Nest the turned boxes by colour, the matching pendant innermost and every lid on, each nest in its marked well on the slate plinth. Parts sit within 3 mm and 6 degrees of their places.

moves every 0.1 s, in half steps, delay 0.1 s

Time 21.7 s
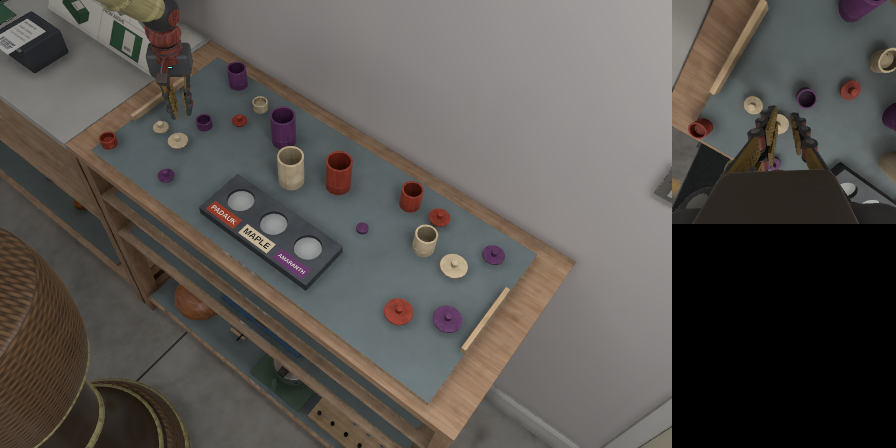C556 R426782526500600500600500502020e384643456

R608498524
R596502520
R579504517
R558504515
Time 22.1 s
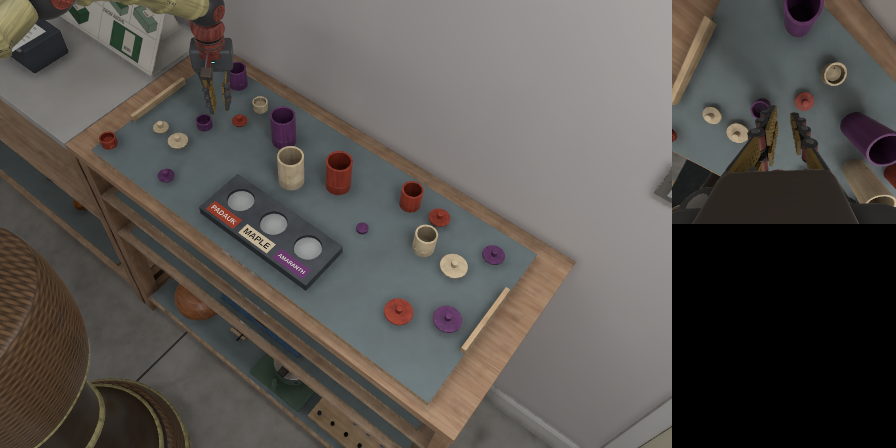C556 R445784530499600500600501502020e394654458

R543506510
R523508506
R513506502
R502502500
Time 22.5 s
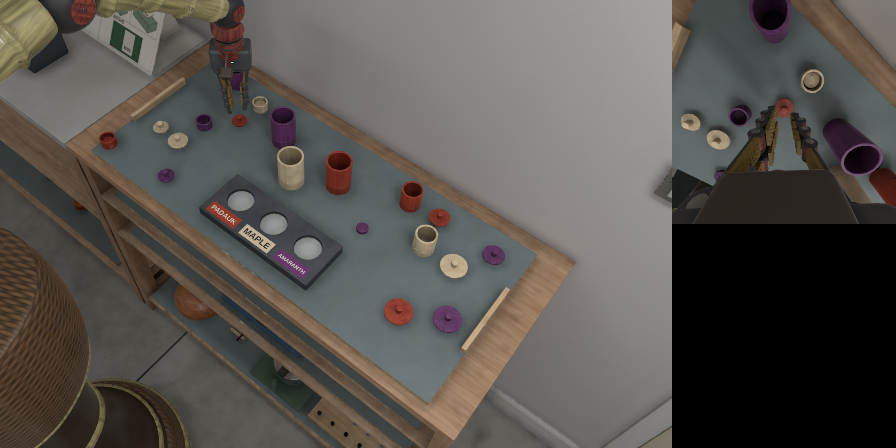C556 R451786532500600500600500502020e398659459

hold
hold
R498496498
hold
hold
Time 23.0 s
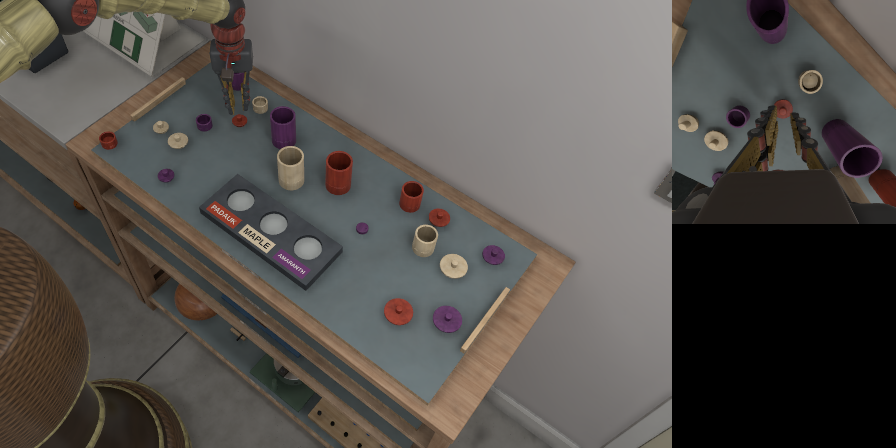C556 R451786532500600501600500502020e398659459

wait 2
R493496497
hold
R494494499
hold
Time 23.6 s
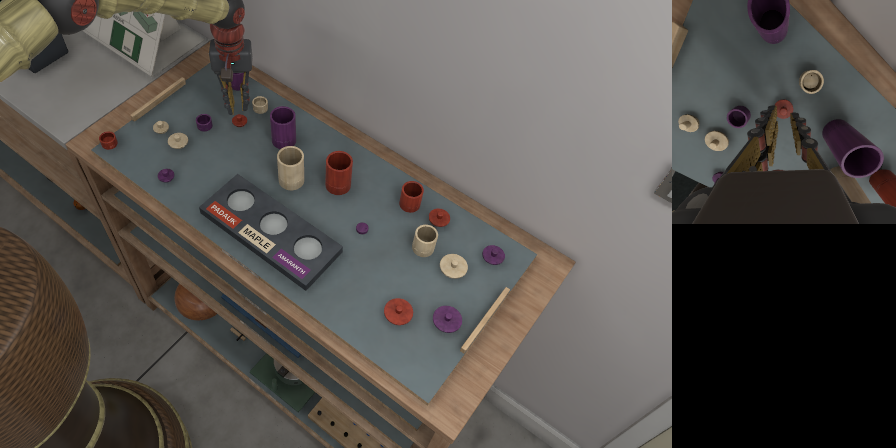C556 R450786532500600501600500502020e398659459

hold
R497512496
R497526496
R497536496
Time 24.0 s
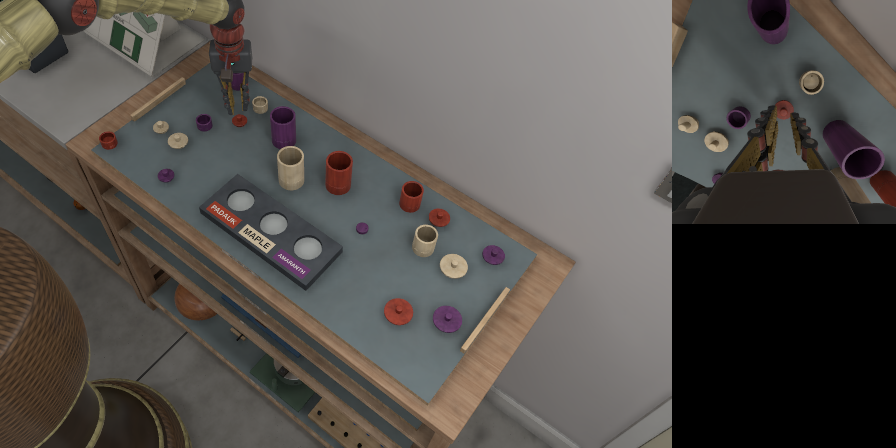C556 R450790532500600500600500502020e398661460

R498530500500500500479
R498520498
R495510497
hold
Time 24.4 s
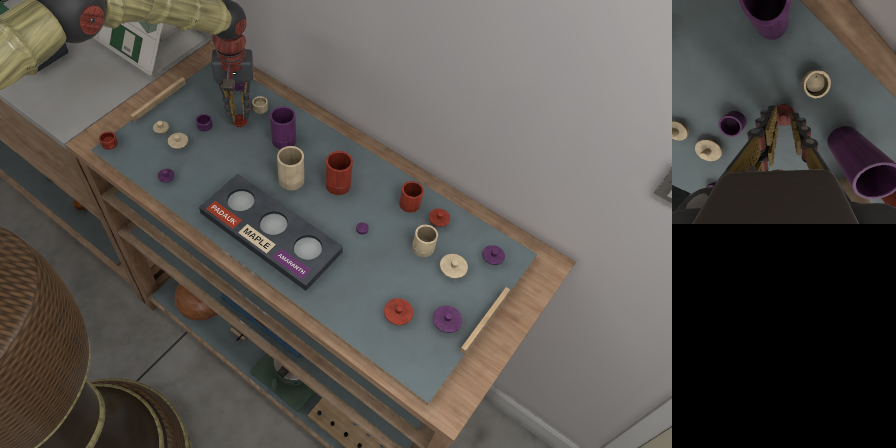C556 R450794532500600500600500502018e399665461

hold
hold
hold
hold
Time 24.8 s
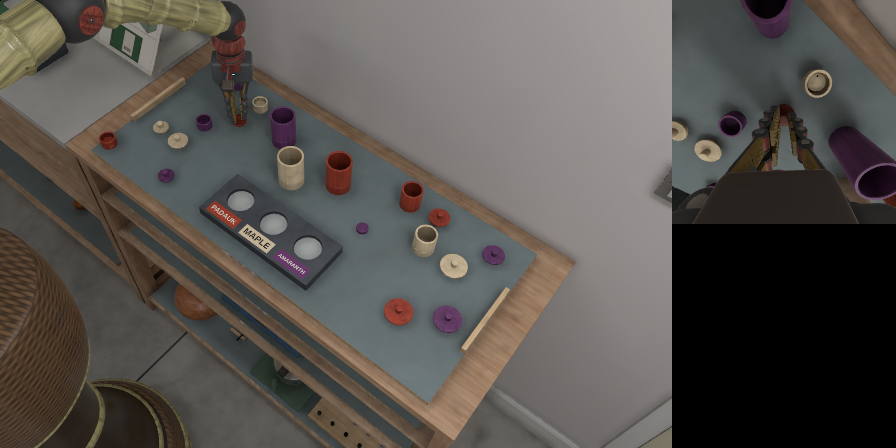C556 R450794532500600500600500502012e399665461

hold
R495484497
R489470496
R468452492
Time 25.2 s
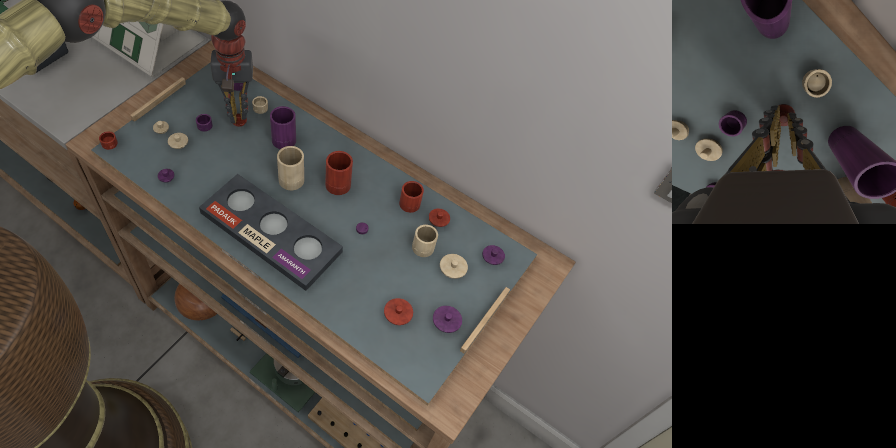C556 R450792532500600501600500502012e398662460

R444444486
R419444479
R401454474
R391468472
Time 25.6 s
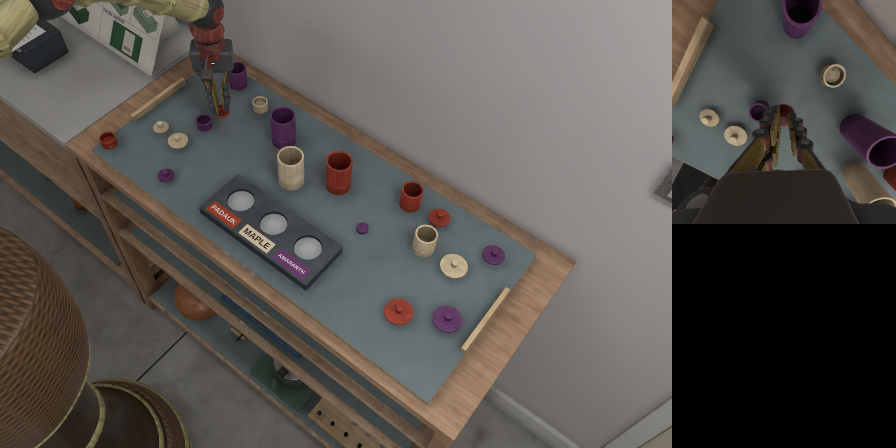C556 R432781527501600501600499502012e389647457

R386476471
R384484469
R385486471
R386490471
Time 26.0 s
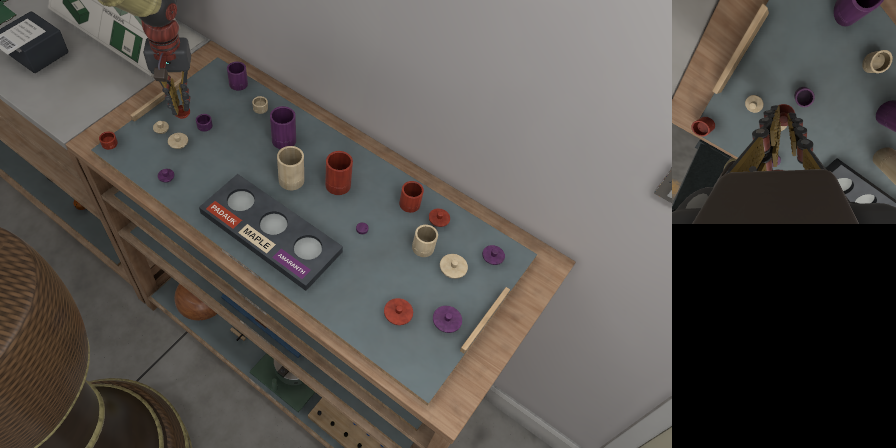C556 R411779523501600501600499502012e377636454

R386492469
R386496469
R388498470
R399500473
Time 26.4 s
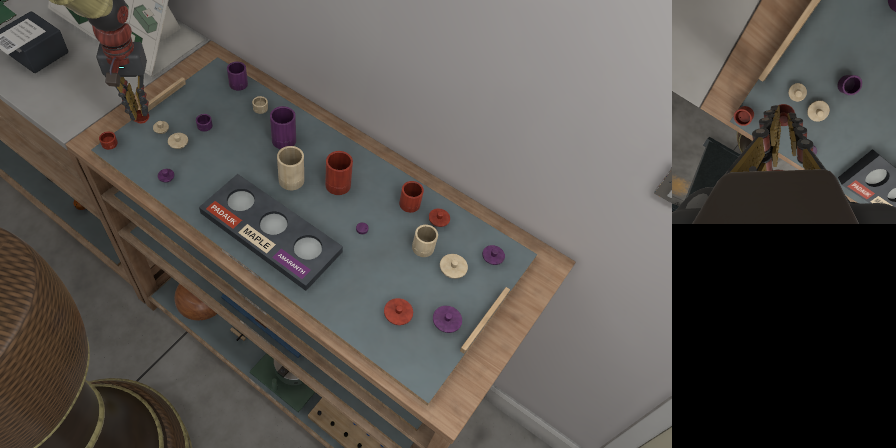C556 R385778516501600501600499502012e364629451

R414502476
R435506482
R454510484
R474508491
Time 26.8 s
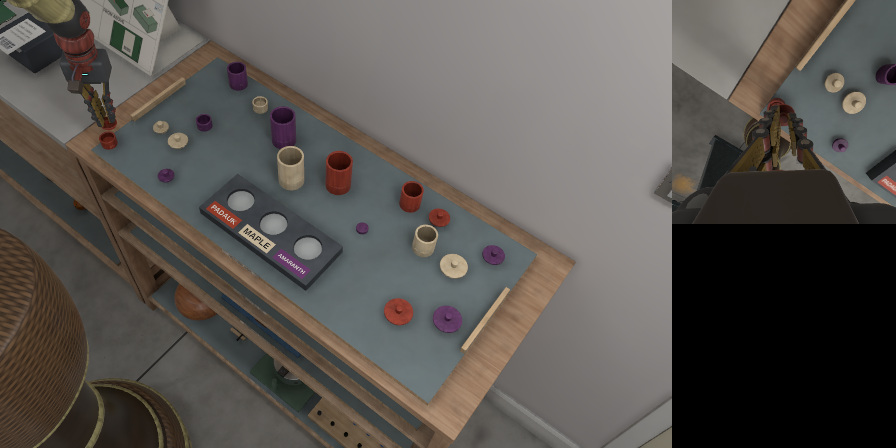C556 R372780513501600500600499502012e357627451

R487508494
R495504497
R499500496
hold
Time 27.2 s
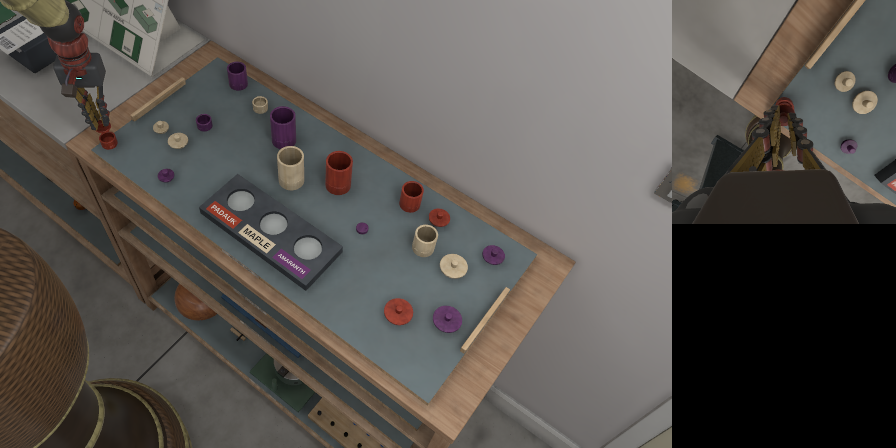C556 R371781513500600500600500502012e356628451

hold
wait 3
R504498497
R506498497
hold
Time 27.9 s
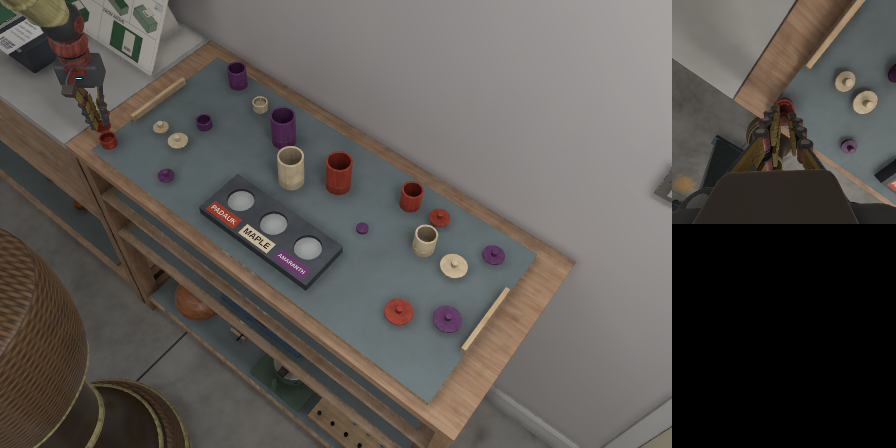C556 R371782513500600500600500502012e356628451

hold
hold
R501508496
R501520496
R501526496
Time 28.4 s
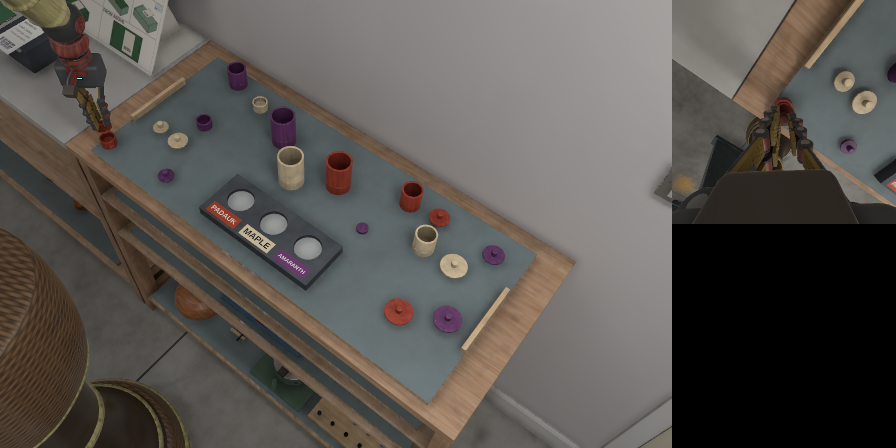C556 R371784512500600500600500502012e357629452

R502522500
R500518498
R500512498
R502508498
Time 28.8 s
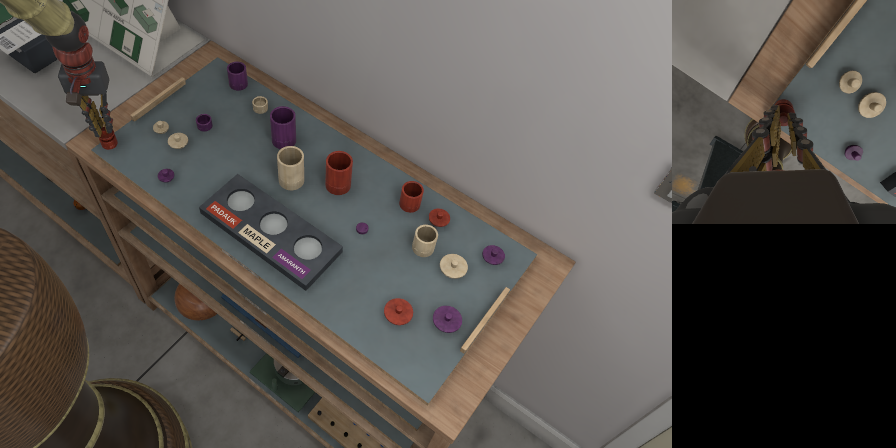C556 R371788513500600500600500502012e357632454

R502508498
R501510496
R501512496
hold
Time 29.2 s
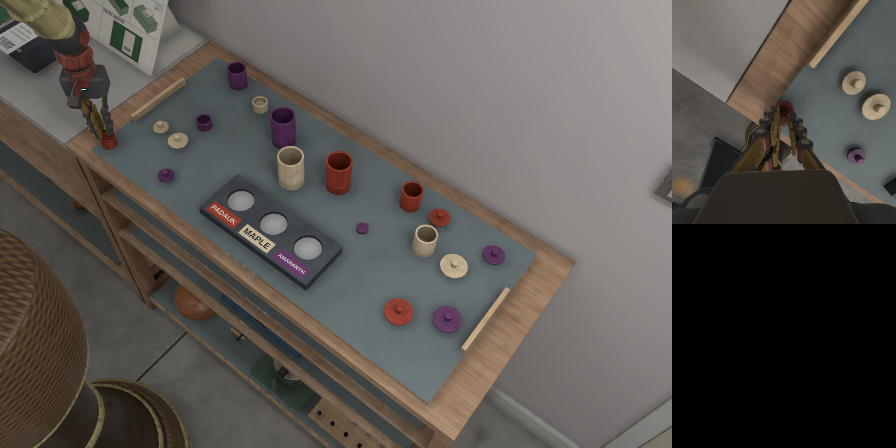C556 R371790513500600501600500502012e357634455

hold
R501498496
R505486495
R517470491
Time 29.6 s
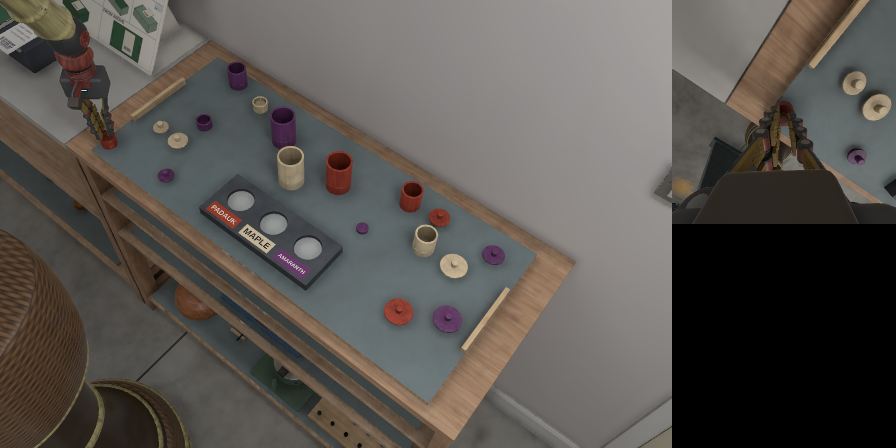C556 R372790513500600501600500502011e357633455

R532454488
R555450481
R571456478
R573466478
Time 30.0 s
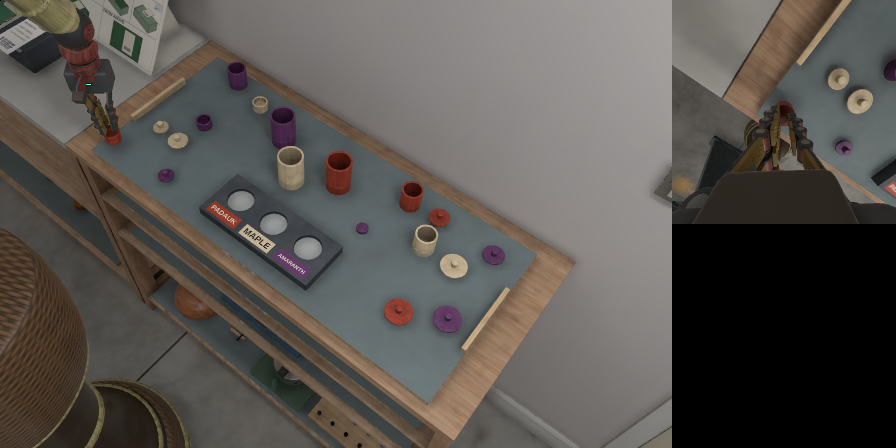C556 R380782510500600501600500502011e362627449

R563474480
R550482484
R538486487
R525490491
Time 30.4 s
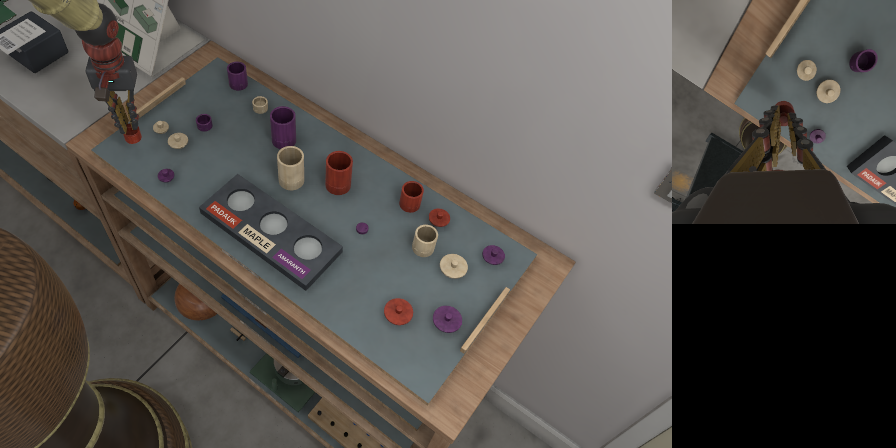C556 R392778507500600501600500502011e367626446

R515492493
hold
hold
R500496498
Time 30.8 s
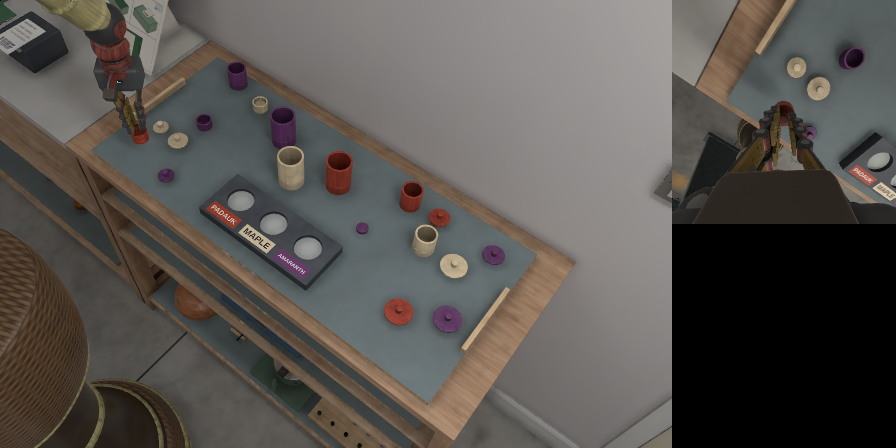C556 R395777506500600500600500502011e368625445

hold
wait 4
R498496498
hold
hold
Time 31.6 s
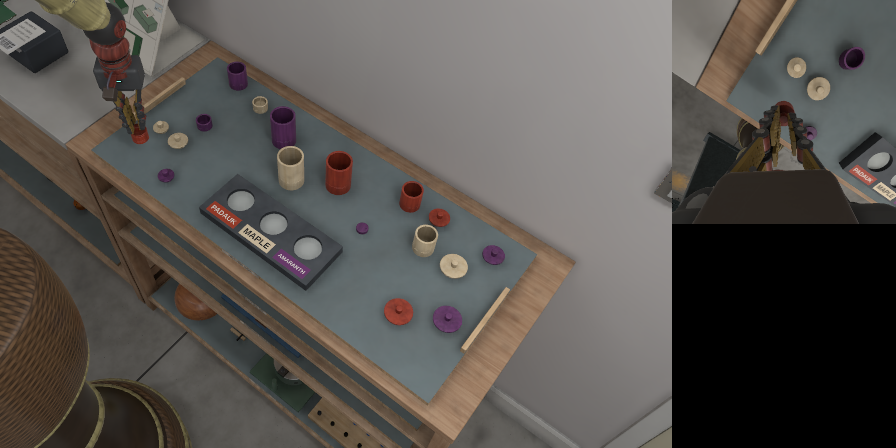C556 R394777506500600500600500502011e368625445

hold
B500497500
B502489500
B503477500
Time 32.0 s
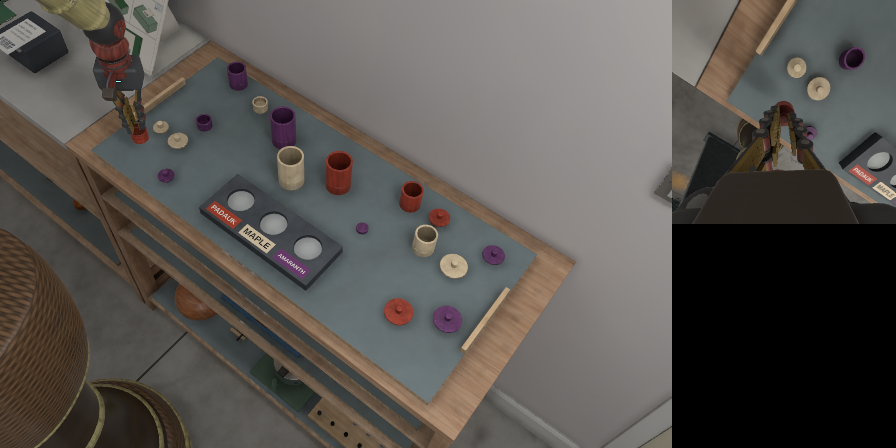C556 R395777506501600500600499502011e370625445

B505464500
B506453500
B508445500
B509438500
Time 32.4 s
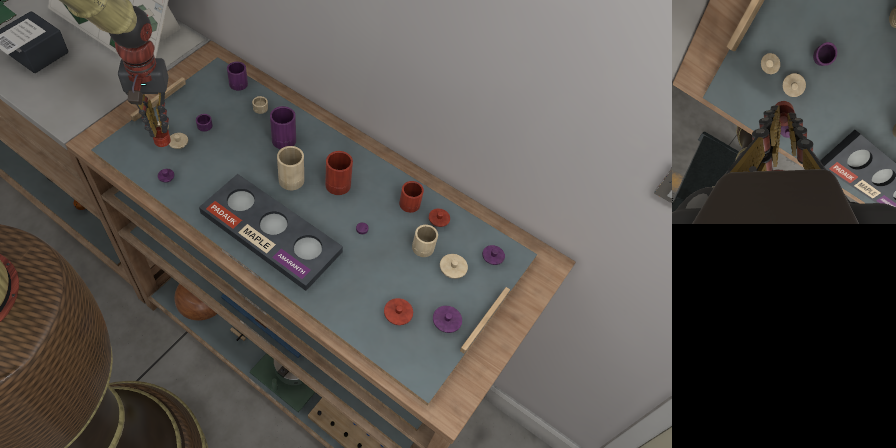C556 R414777503500600500600500502011e388625442

B510434499
B510433499
B509434500
R499496496 B508438500
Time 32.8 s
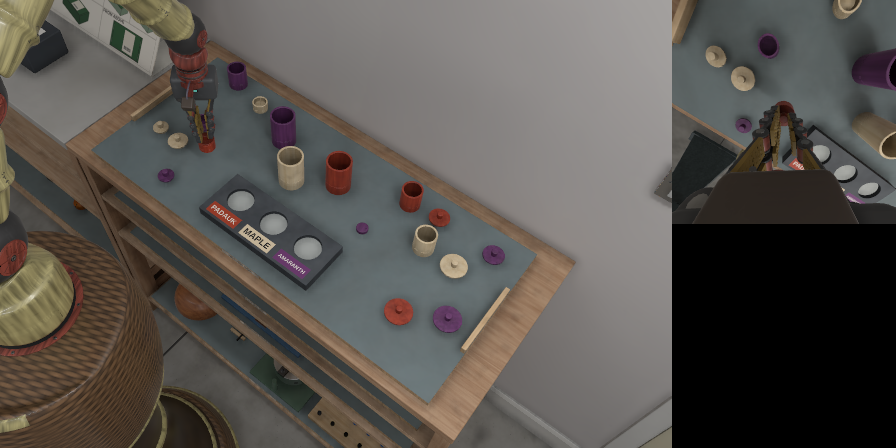C556 R441777500500600500600500502011e415625438

B507444500
R497496496 B507453499
B505463500
B503475500
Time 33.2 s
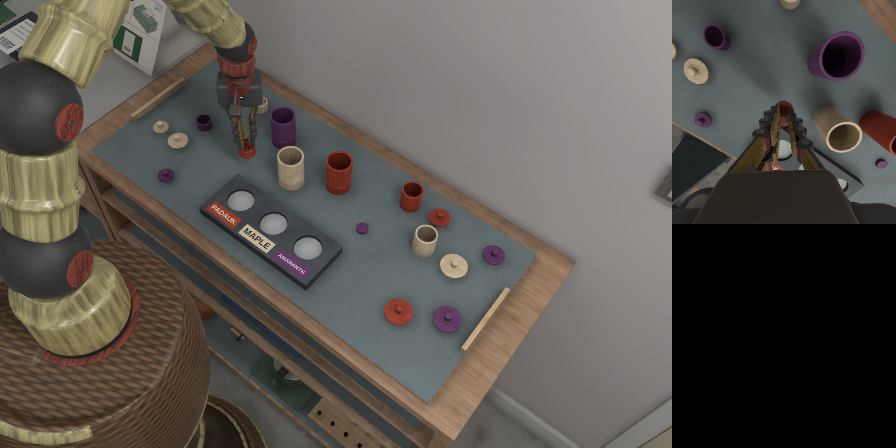C556 R464777496500600501600500502011e435625435

B502488500
R493496497500500498500
hold
hold
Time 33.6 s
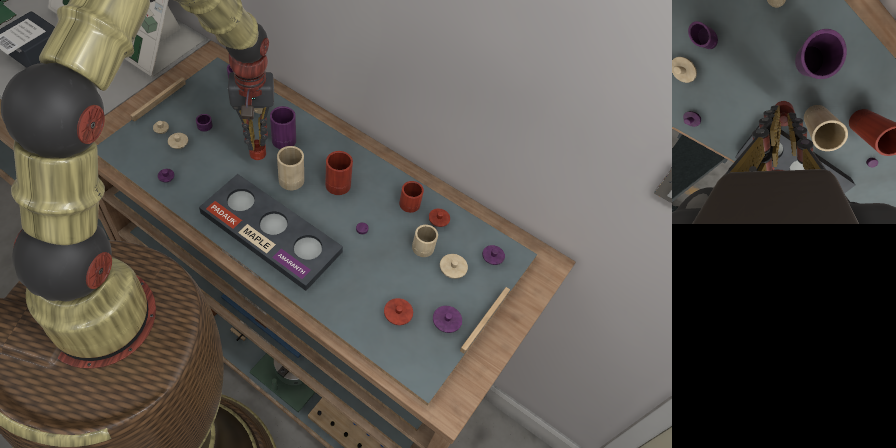C556 R464777496501600500600499502011e438625435

hold
hold
hold
R502496498
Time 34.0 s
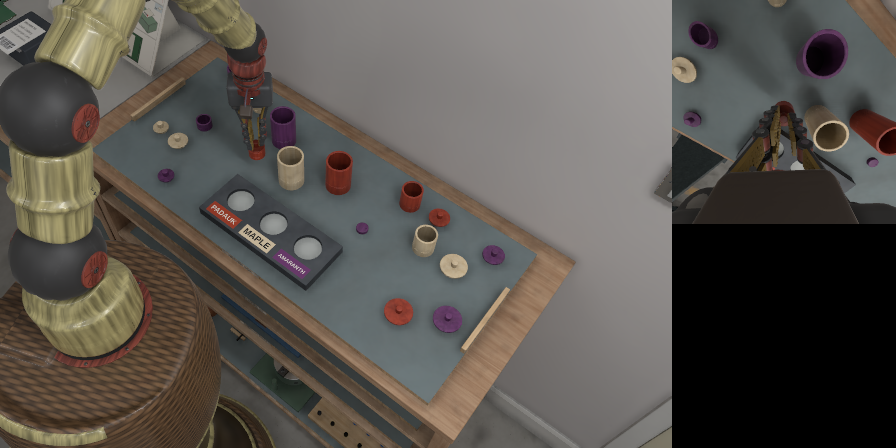C556 R465777496500600500600500502011e438625435

hold
hold
R505486495
R513474493
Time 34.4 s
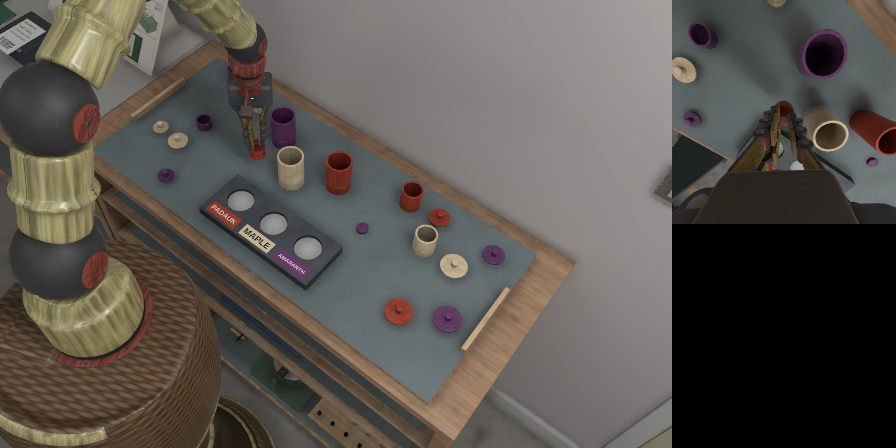C556 R465776496500600500600500502011e438625435

R525452491
R534440487
R544440485
R553456482
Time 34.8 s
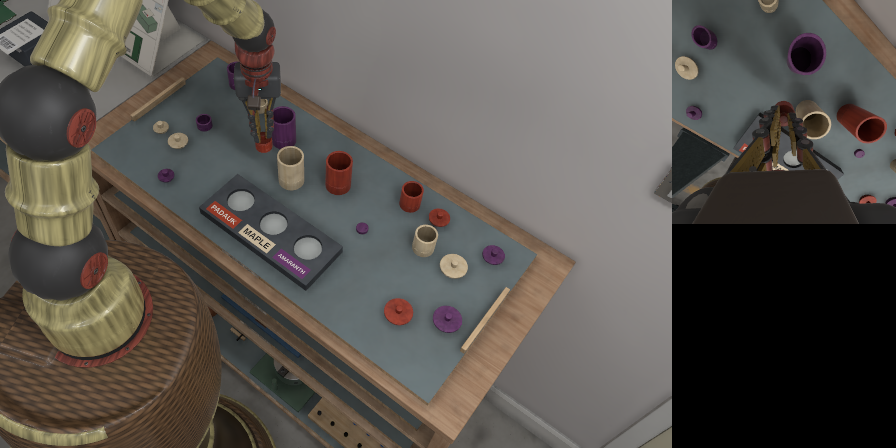C556 R471766494500600501600500502011e439619429

R574474480
R593486474
R604494468
R608496467
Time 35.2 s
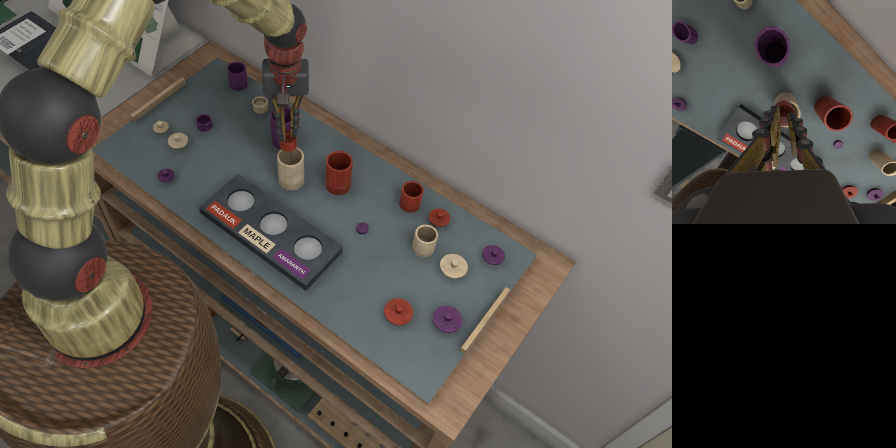C556 R489763489500600500600500502011e448620426

R610496467
R608496467
R606496467
R606496467
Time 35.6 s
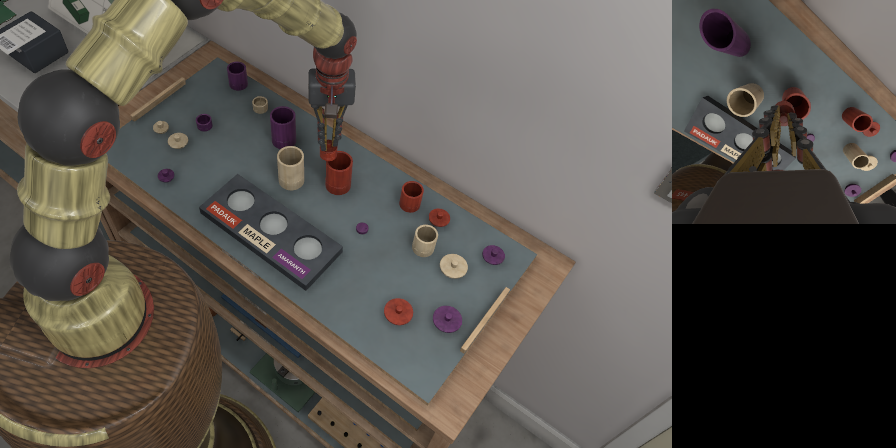C556 R515762481500600500600500502011e459623423

R608500467
R606504467
R604508468
R602508470
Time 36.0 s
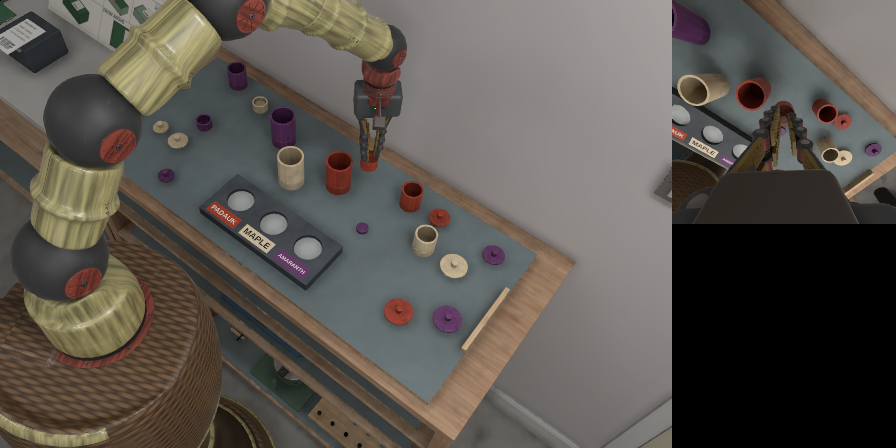C556 R535764476500600500600500502011e471630421

R588508473
R575508477
R553510482
R538512487
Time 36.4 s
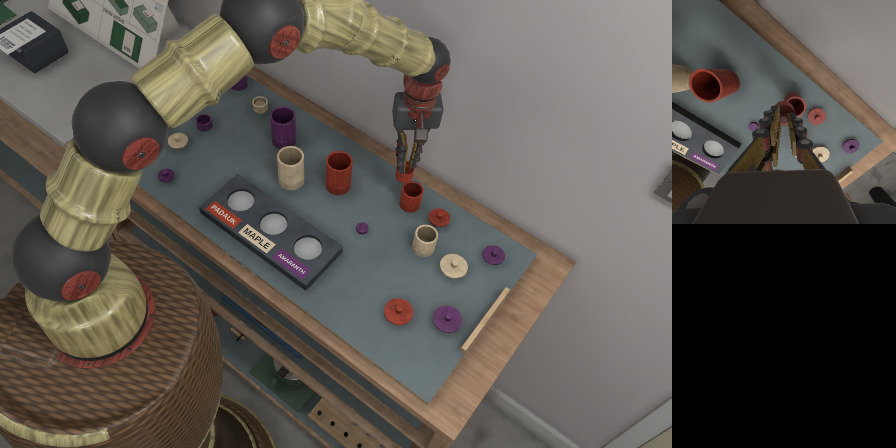C556 R551767471500600500600500502011e481637419

R523508492
R511506496
R502502498
hold
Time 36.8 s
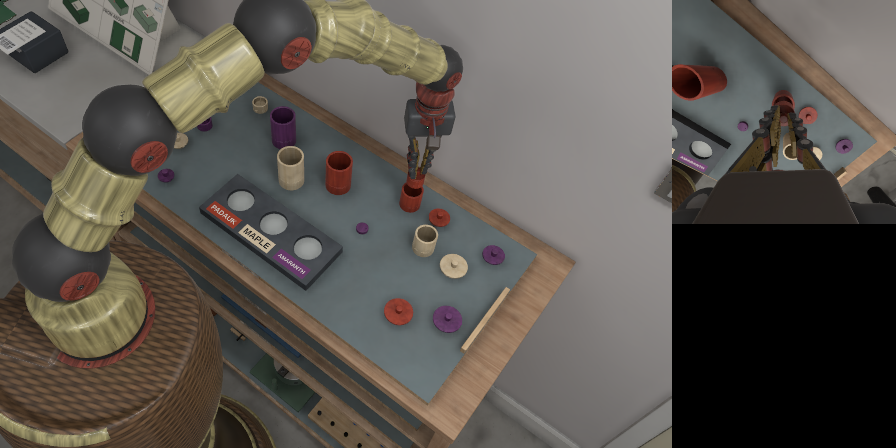C556 R555769470500600500600500502011e483640419

hold
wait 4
R496496499
R494496499
hold
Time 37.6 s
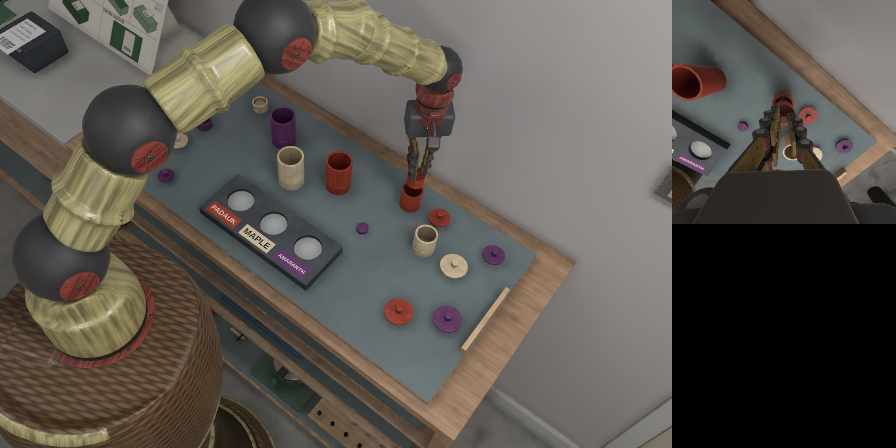C556 R555769470500600500600500502011e483640419

hold
hold
R498508498
R498518498
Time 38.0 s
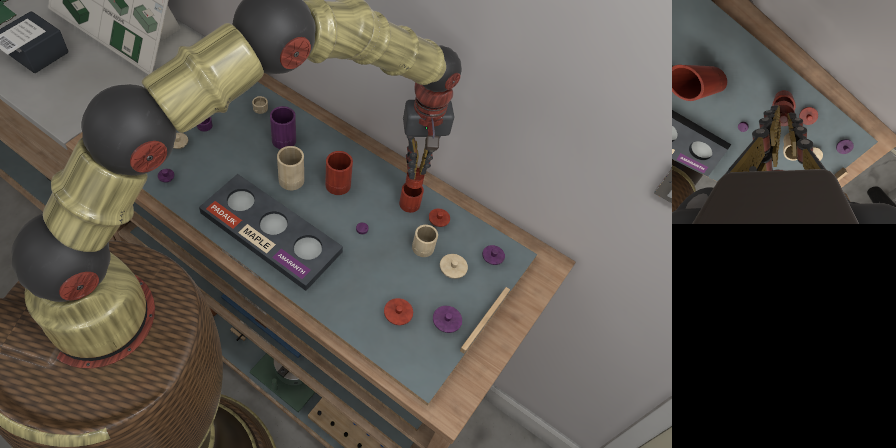C556 R555769470500600500600500502011e483640419

R498524498
R500520498
R498518498
R496518499
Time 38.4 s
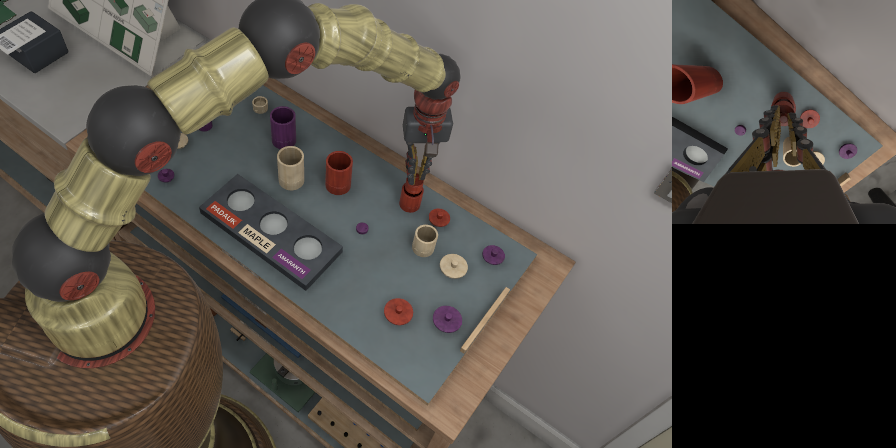C556 R555775470500600500600500502011e484643420

R496522499
R498528498
R498530498
R498528498500500500510
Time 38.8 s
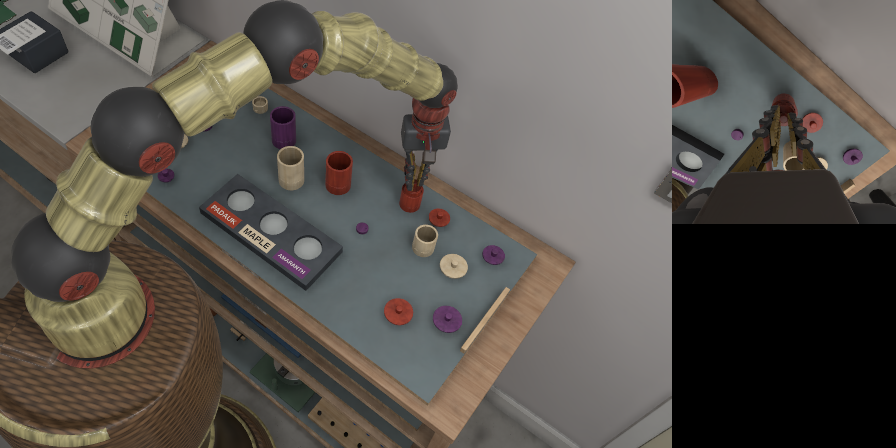C556 R555781470500600500600500502011e486647421

R497520496500500500509
R498510498
R496502499502500500500
hold
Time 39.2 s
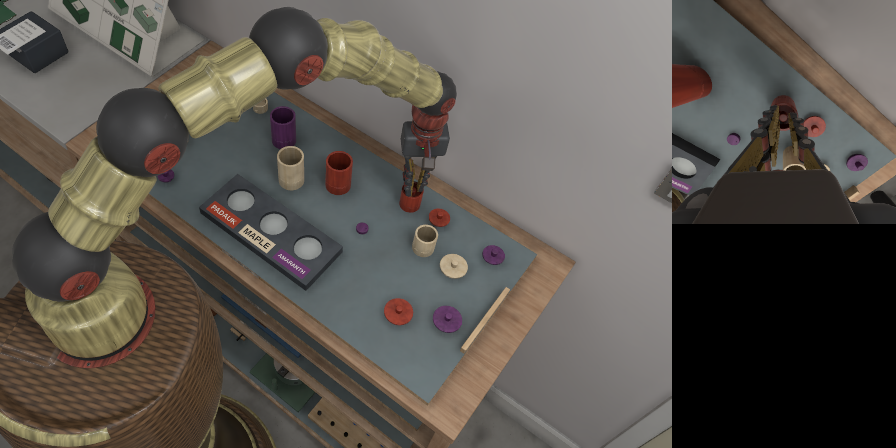C556 R555785470500600500600500502021e487649422

hold
hold
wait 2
R501486496
R508476490
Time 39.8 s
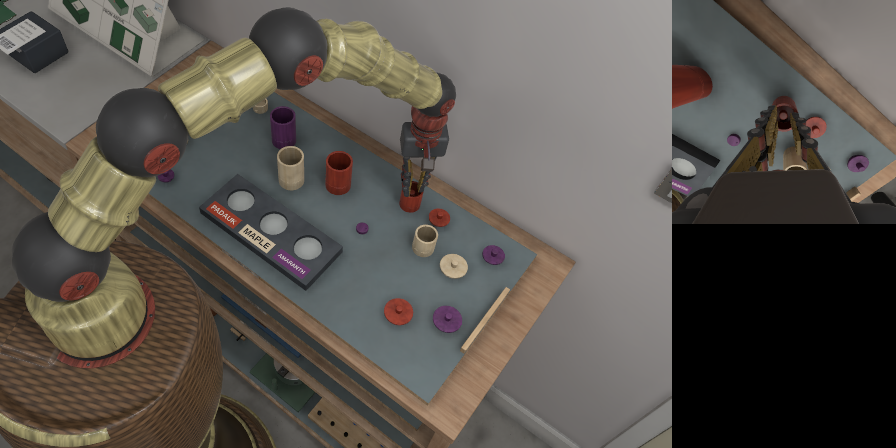C556 R555783470500600501600500502021e487649422

R526472479
R543478467
R556490461
R558502460
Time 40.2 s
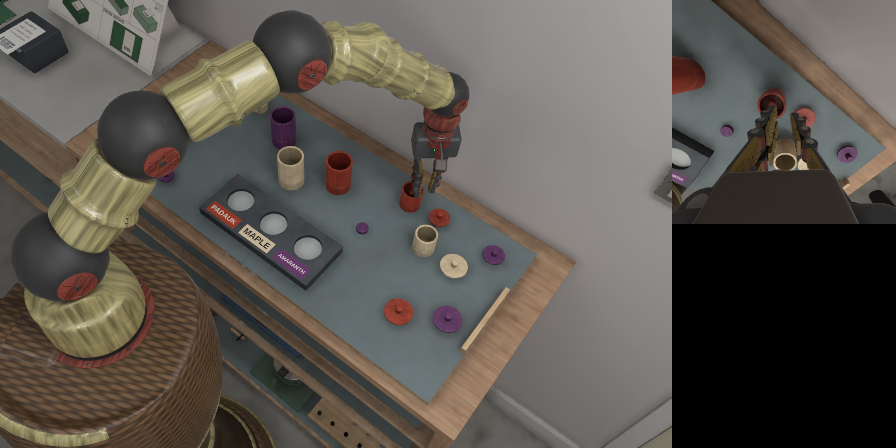C556 R563780464500600501600500502021e490650418

R545516467
R528520478
R514518489
R505512493
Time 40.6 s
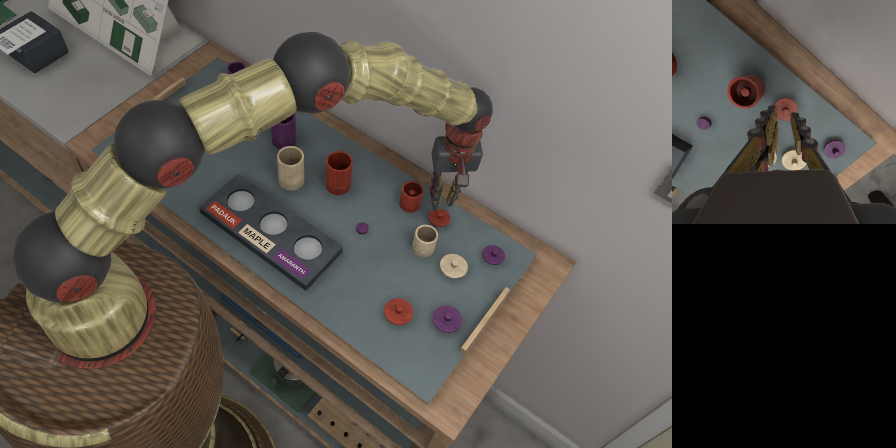C556 R571785459499600501600501502021e495655416

hold
hold
hold
hold
hold
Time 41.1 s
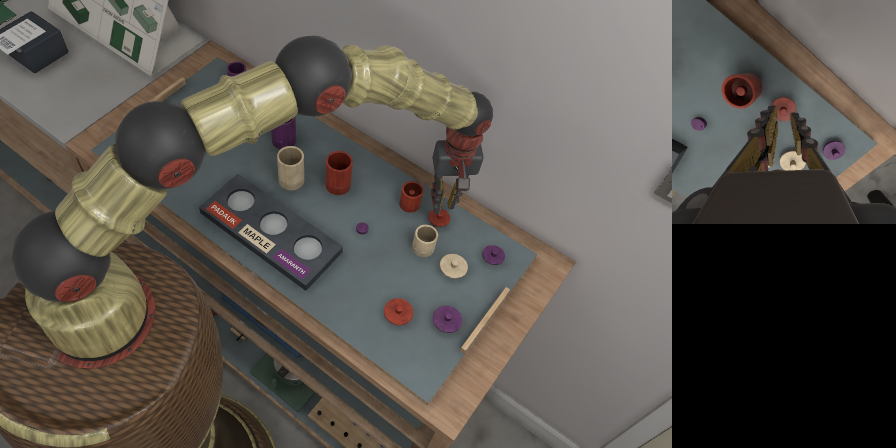C556 R571786459500600501600500502021e495656416

R496510499
R496526499
R495534497
R498530498500500500479
R498520498
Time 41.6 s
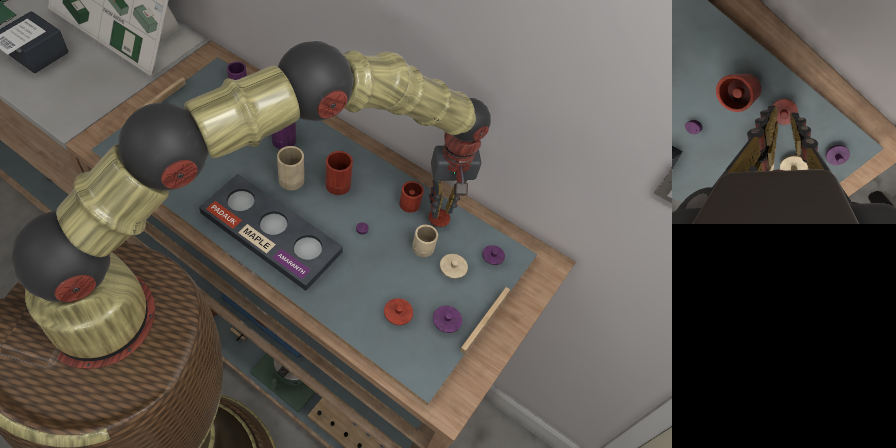C556 R571791459500600500600500502021e497660417

R496510499
R498498498
hold
R498496498
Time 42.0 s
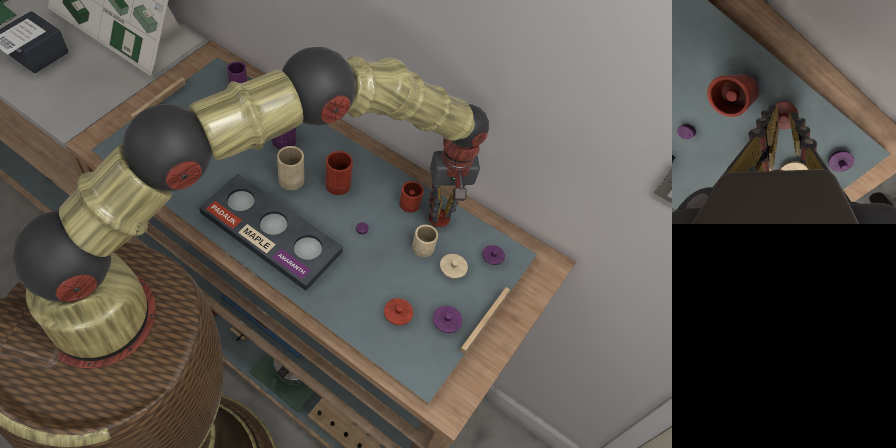C556 R571794459500600500600500502013e497661417

hold
hold
hold
R496484499
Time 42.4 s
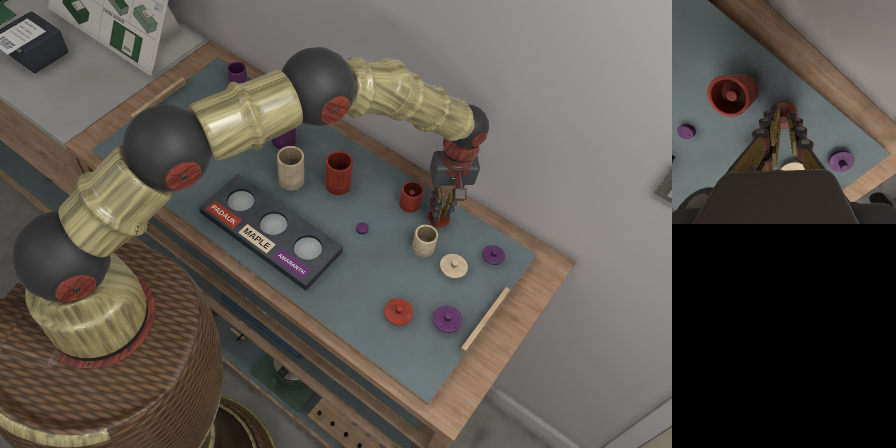C556 R571794459500600500600500502011e497662417

R494470499
R489444504
R481426508
R473414517
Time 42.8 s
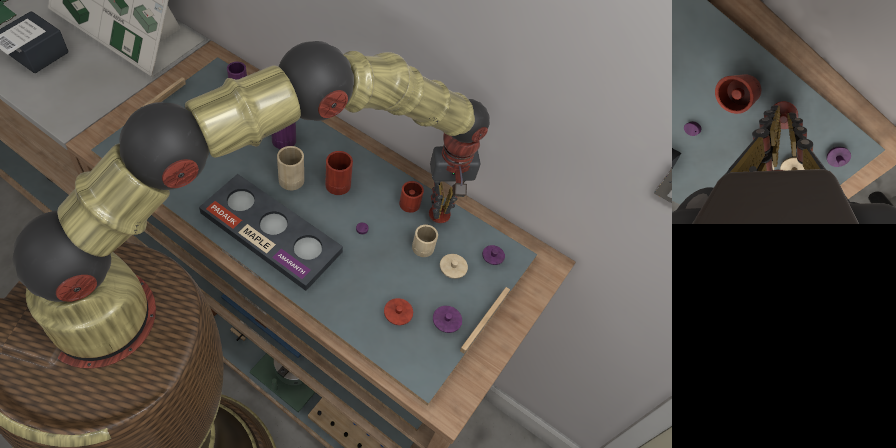C556 R570787460500600501600500502011e494654416

R461420522
R452438527
R447456531
R451474530
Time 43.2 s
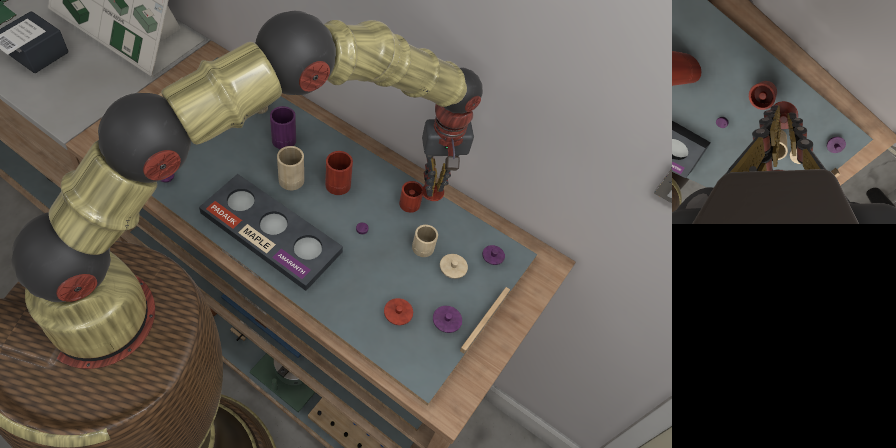C556 R560772466500600500600500502011e487644418

R462486524
R474496513
R485500507500500500500
R492498502
